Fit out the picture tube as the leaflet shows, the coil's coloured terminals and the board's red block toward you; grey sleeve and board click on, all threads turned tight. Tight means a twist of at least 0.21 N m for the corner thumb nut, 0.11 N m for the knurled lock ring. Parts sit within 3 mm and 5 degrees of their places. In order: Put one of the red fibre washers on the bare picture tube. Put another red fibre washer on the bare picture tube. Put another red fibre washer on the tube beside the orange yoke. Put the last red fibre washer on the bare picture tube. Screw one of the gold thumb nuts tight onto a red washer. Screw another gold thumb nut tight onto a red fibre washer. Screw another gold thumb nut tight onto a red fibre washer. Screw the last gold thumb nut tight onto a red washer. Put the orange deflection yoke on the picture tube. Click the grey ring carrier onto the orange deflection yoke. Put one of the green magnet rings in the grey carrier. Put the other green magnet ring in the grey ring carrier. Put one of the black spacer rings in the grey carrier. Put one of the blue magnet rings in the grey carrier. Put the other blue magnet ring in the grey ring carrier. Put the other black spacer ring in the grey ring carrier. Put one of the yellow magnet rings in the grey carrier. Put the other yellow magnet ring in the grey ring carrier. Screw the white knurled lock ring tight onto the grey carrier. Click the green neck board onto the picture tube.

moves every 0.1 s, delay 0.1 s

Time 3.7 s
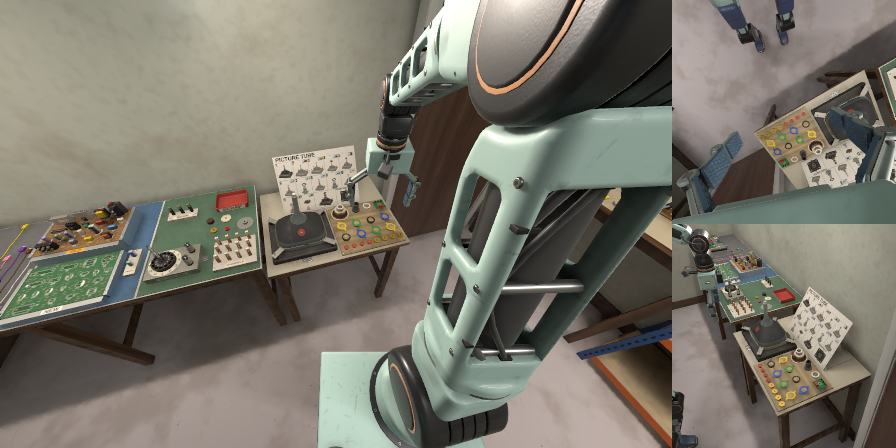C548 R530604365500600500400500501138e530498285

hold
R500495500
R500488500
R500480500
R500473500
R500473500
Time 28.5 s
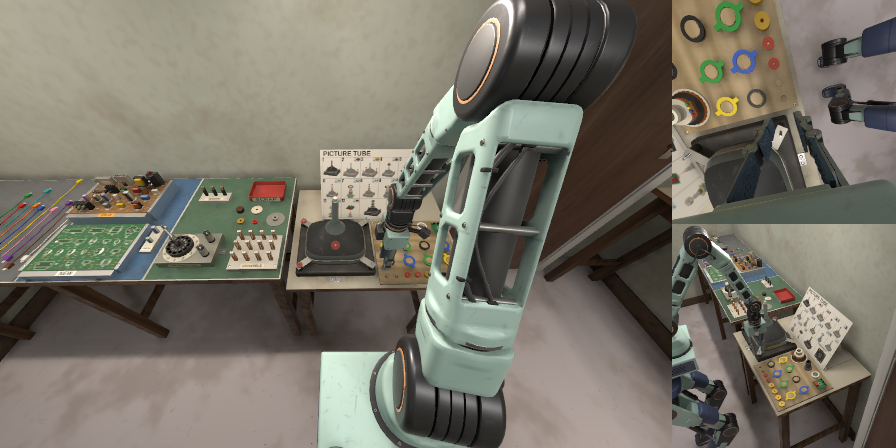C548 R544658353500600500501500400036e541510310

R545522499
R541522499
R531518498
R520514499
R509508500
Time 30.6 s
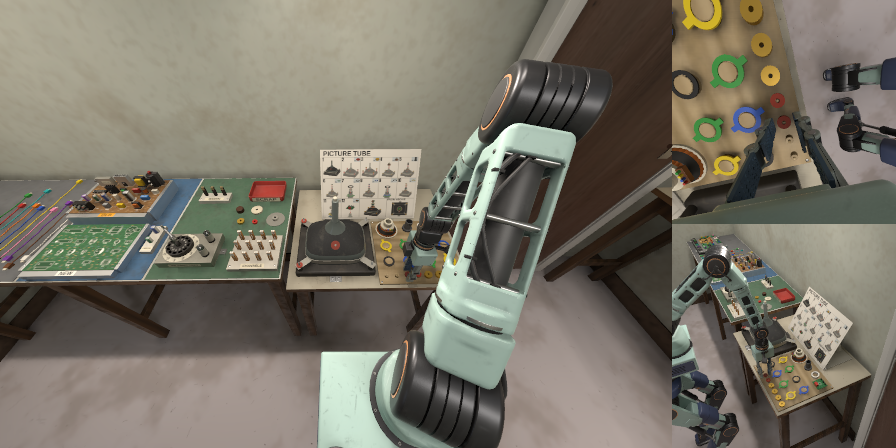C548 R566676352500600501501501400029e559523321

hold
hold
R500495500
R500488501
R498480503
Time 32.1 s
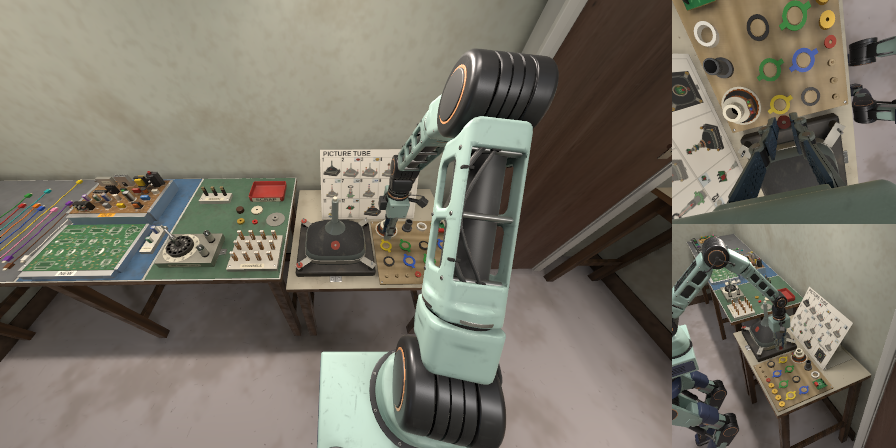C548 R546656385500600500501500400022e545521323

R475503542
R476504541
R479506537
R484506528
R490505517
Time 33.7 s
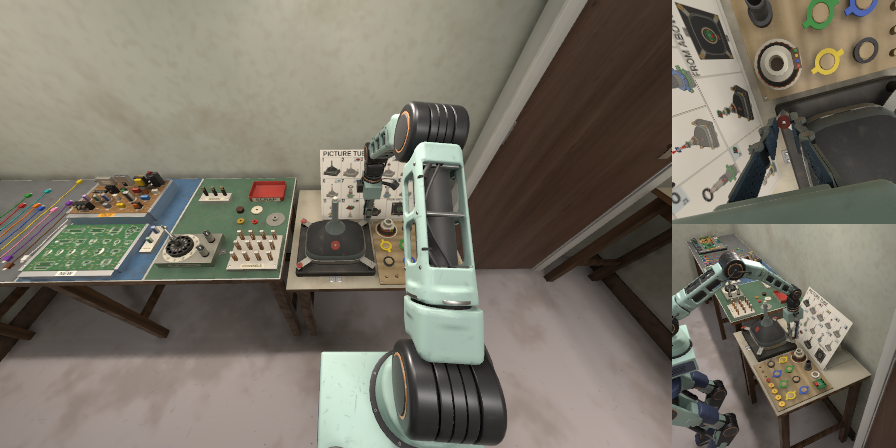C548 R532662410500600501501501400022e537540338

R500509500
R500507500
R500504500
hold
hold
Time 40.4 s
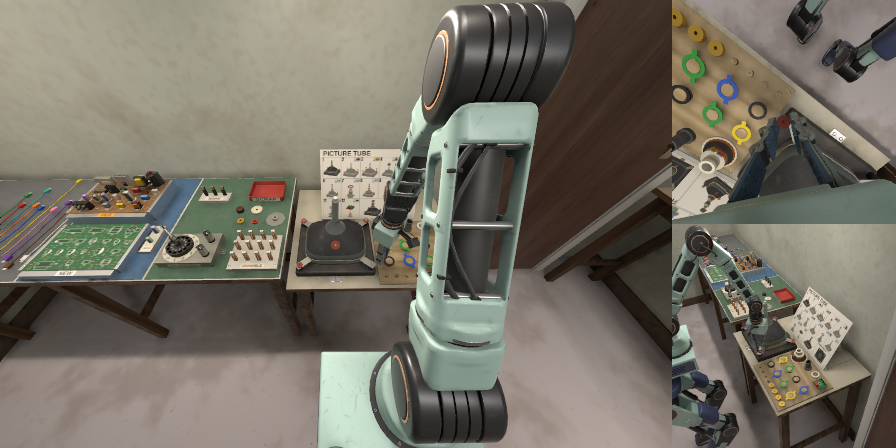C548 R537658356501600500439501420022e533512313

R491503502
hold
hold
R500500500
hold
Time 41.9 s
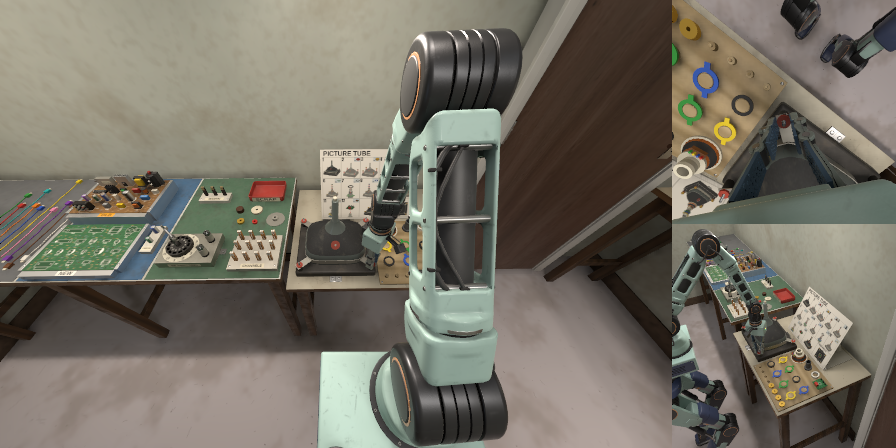C548 R532666357500600500439500420022e530516318

hold
hold
hold
R500500500499500500511
hold
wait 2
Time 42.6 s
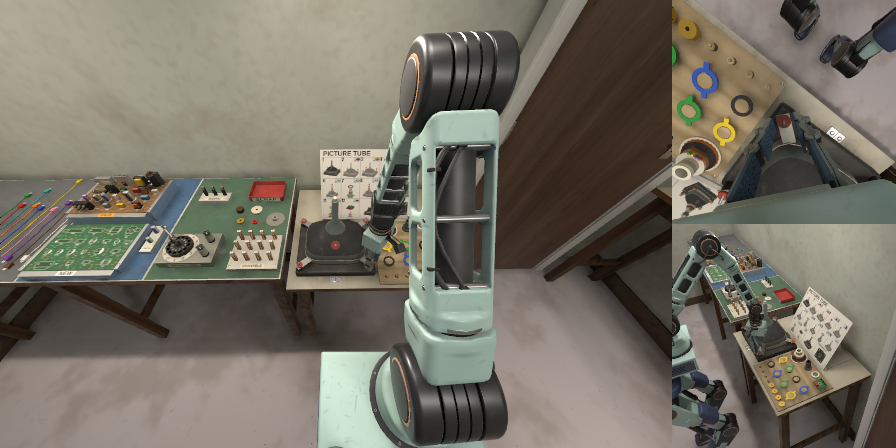C548 R532666357500600500440500420033e530517319

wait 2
R500492500
R501483500500500500506
R504478499500499500500
R509478499500497500500
R521484498500490500500
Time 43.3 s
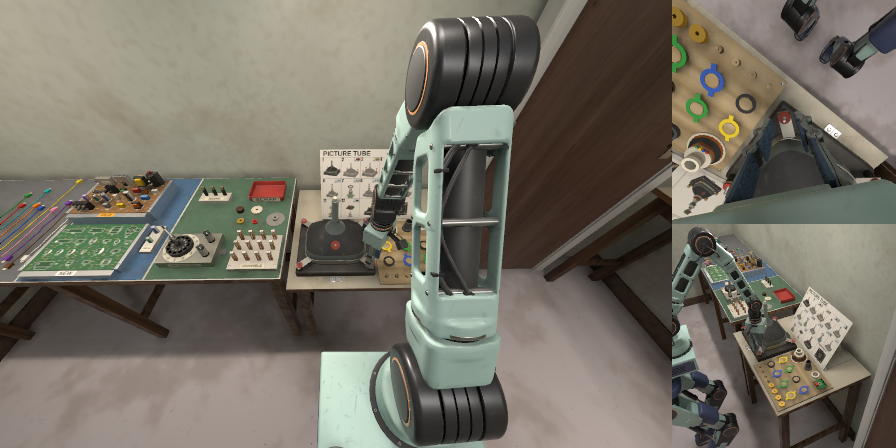C548 R533660357500600500440500420039e531513314

R533492497500482500500
R542501497500473500500
R546507497500467500500
R548511496500464500500
R547514496500464500500
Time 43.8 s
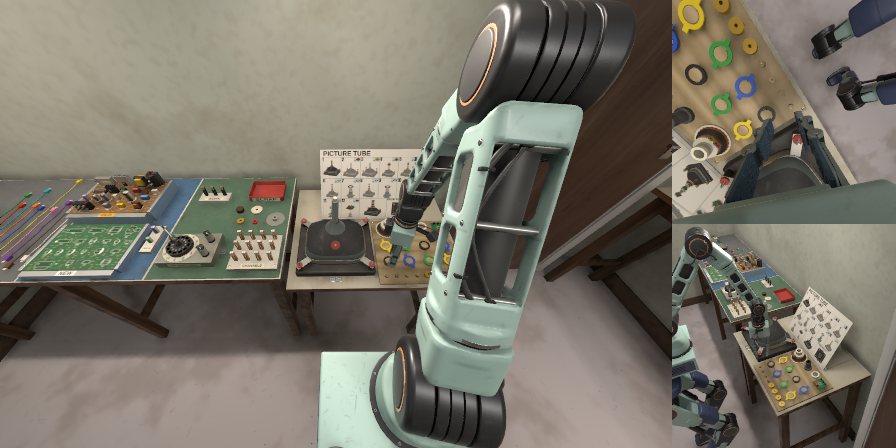C548 R551657355500600500476500403039e545511310

R545516496500464500500
R545517496500464500500
R543517496500469500500
R538517496501477499500
R527514497501487499500
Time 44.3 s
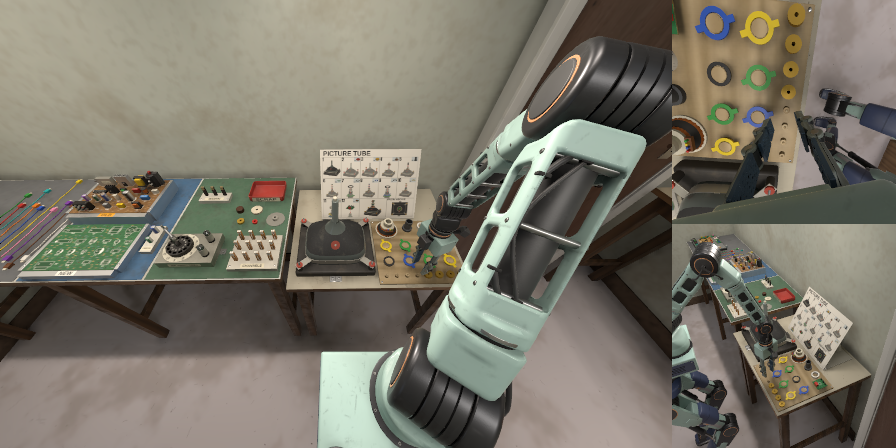C548 R576665353499600500540500408039e567519311

R518511498500495499500e510509503
R508506499e502504504
R502502500500500500500e499501502
hold
hold
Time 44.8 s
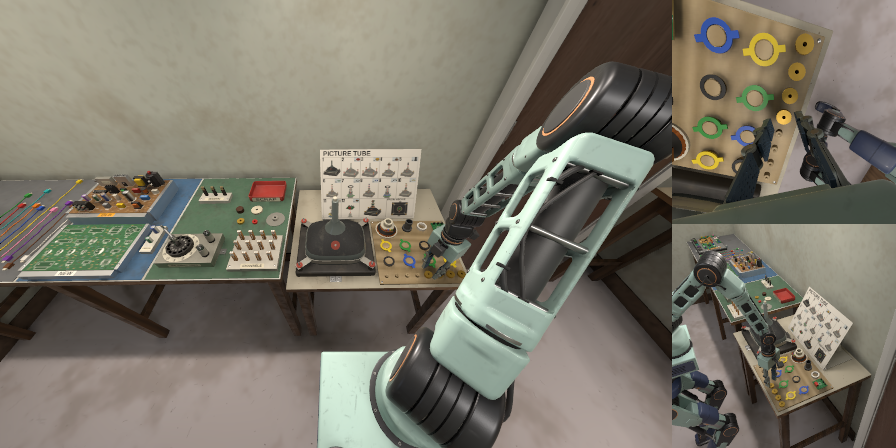C548 R585670352500600500551500414039e573523312

hold
hold
R500506500
R500512500
R500513500
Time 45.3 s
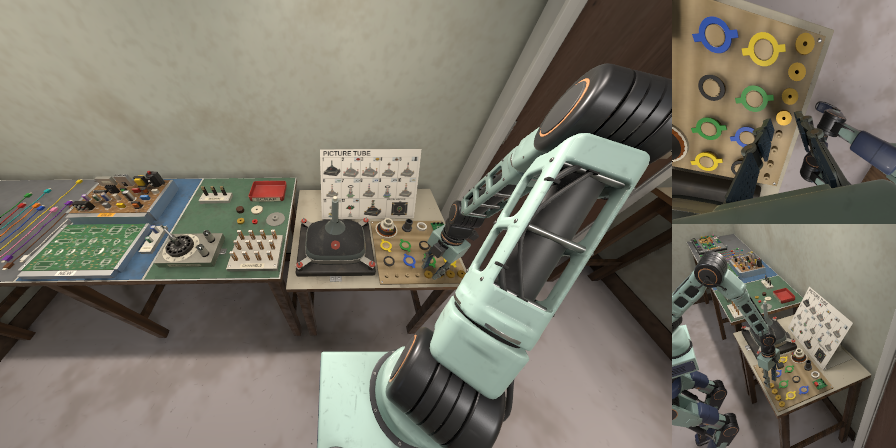C548 R585672352500600500551500414039e573523312

R500511500
R500509500
R500508500
hold
hold
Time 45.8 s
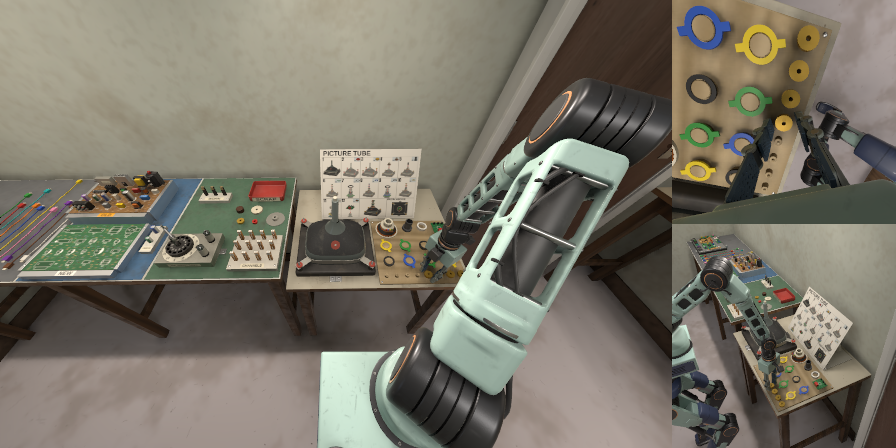C548 R585677352500600500551500414039e575527316

R500500500501500500484
hold
hold
hold
hold
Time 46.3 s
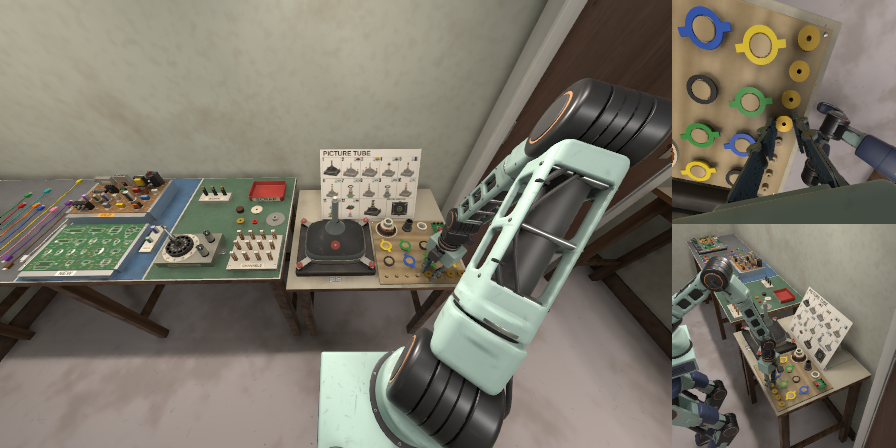C548 R585677352500600501551501414027e575527316

hold
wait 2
R500494500
R500487500
R499479501
R496473502500499500500
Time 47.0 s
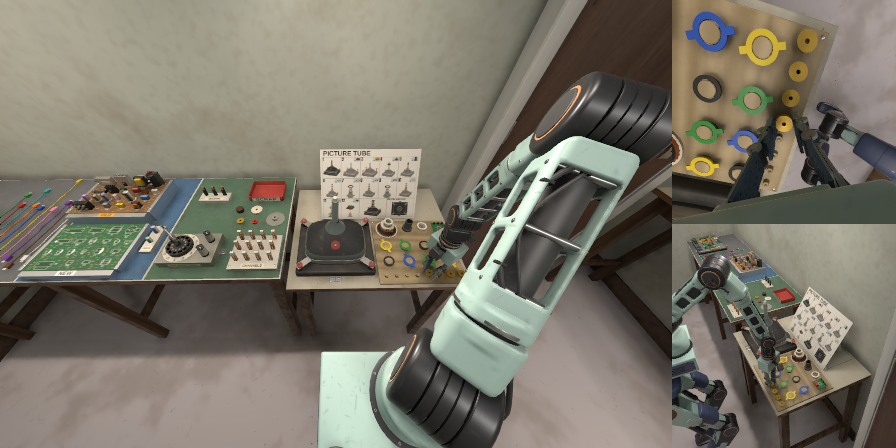C548 R585673352500600501551501414027e574525314

R489465507499497500500
R481460513499495500500
R474462519500492500500
R469468522500488500500
R465474524500485500500
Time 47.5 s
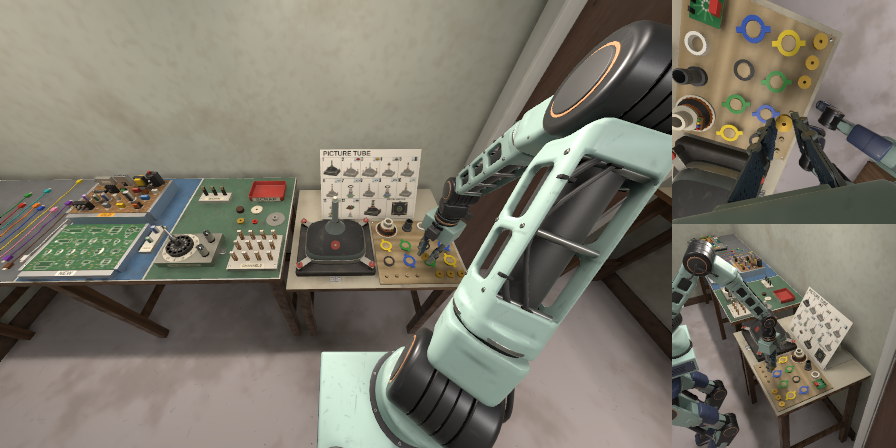C548 R575654358501600501559500419027e566515306

R462477526500483501500
R461481527500483501500
R459484528500482500500
R459487528500482500500
R459488528500482501500
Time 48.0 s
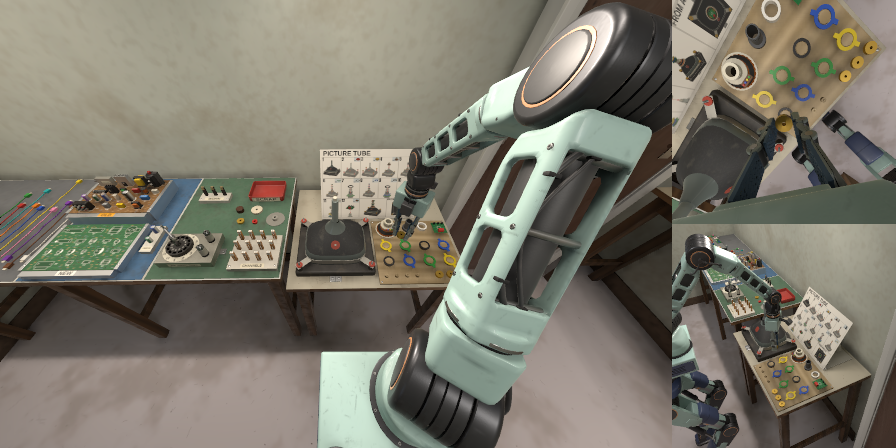C548 R554643373501600500582500443027e558513308

R460490528500482501500
R459492528500482500500
R457494528501482500500
R456495528501481500500
R456497526501482500500e483514521
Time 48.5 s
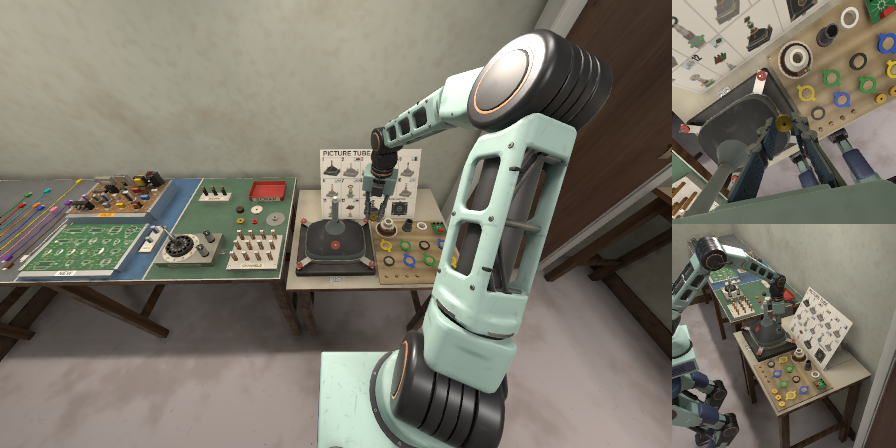C548 R531638389500600500597500474027e552518317

R456499524500482501500e481515520
R453500522500482501500e481518520
R453502520501482500500
R452503518501482500500
R451505516501481501500
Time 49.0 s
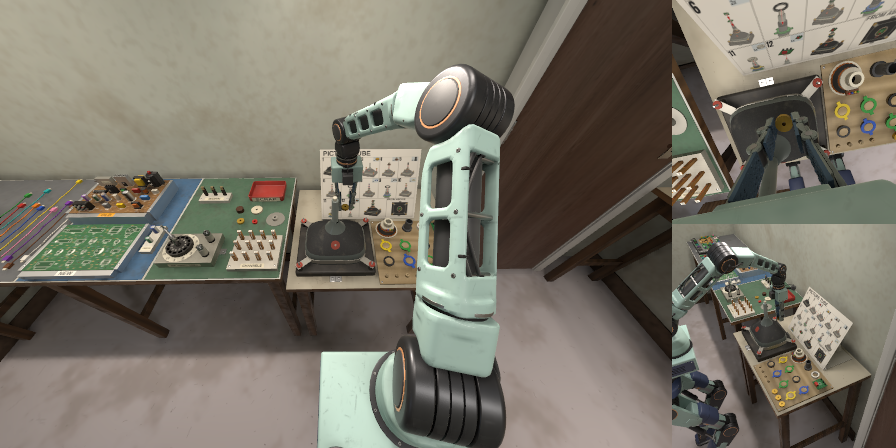C548 R506638401500600500600500509027e542528329

R451508513501482501500
R451511511501483500500
R452515508500485500500
R454519507500487500500
R459526505501491501500
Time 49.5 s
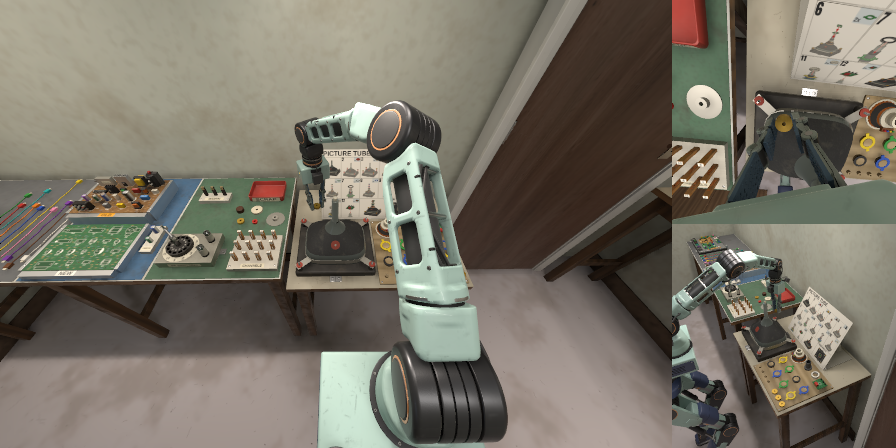C548 R479644407500600500592500540027e528542339

R466530504501494501500
R479529503
R491523502501499500500
R498512501
hold
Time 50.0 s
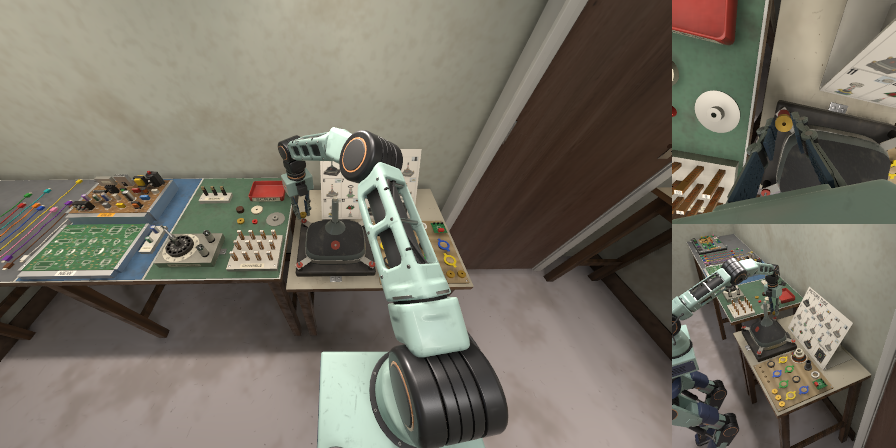C548 R467658409500600500588500547027e516556344

hold
hold
hold
R500501500
R500503500
R500506500
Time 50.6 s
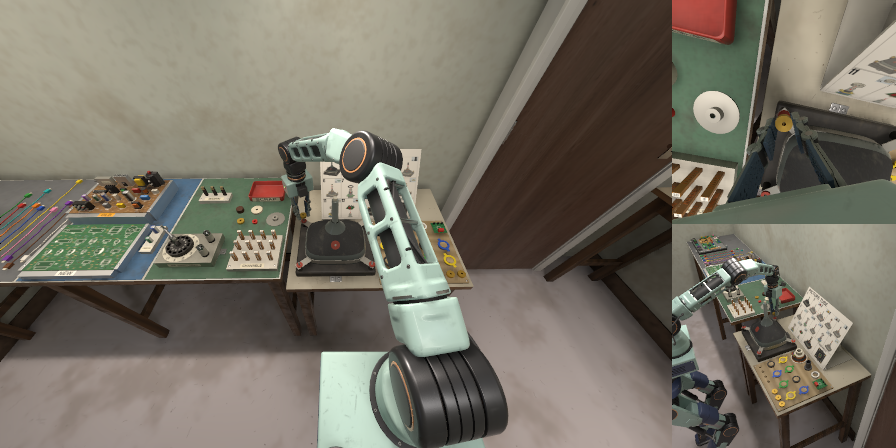C548 R467658409500600501588500547027e516556344

R500507500
R500508500
R500508500
R500507500
R500505500
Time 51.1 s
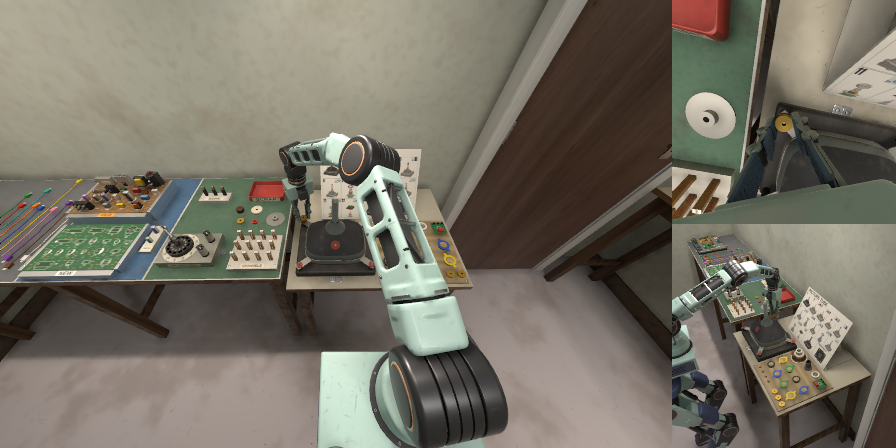C548 R467663409500600501588500547027e516558344

R500502500500500501500
hold
hold
R500502500500522500500
R500502500499545500500
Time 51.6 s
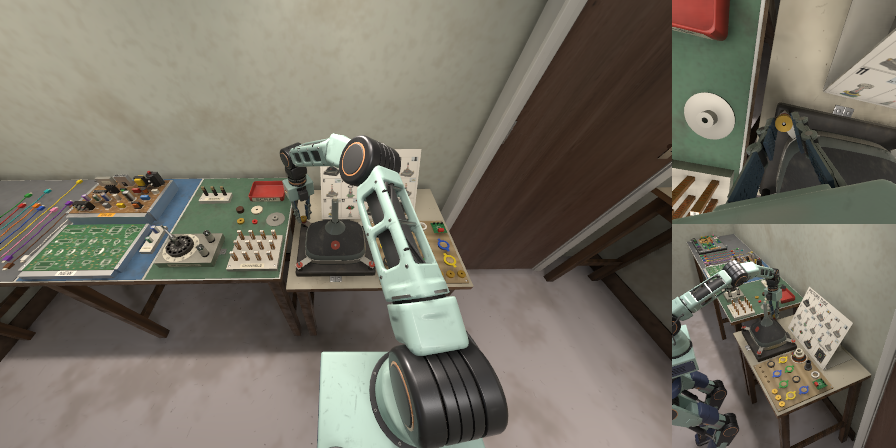C548 R467663409499600501590501544027e516558345

R500502500499553500500
R500502500500553500500
R500502500500554500500
R500502500500554500500
R500502500500554499500
